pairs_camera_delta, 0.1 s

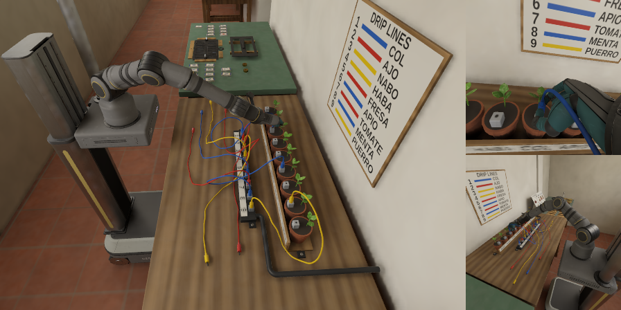R 172 -128 1104, 25 19 95, 93 22 -29, 3, tips 15 28 90, 15 49 92, 5 38 53. Base. Camera 1613, 0 -71 -70

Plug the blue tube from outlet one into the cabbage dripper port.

position x=+0 y=+4 z=+4 rotation rx=-0.5 ry=-0.1 rz=+0.0 grip=-3 thumb thumb_x=+0 thumb_y=+5 thumb_z=-2 index index_x=+1 index_y=-5 index_z=-3 middle middle_x=+0 middle_y=+0 middle_z=+0
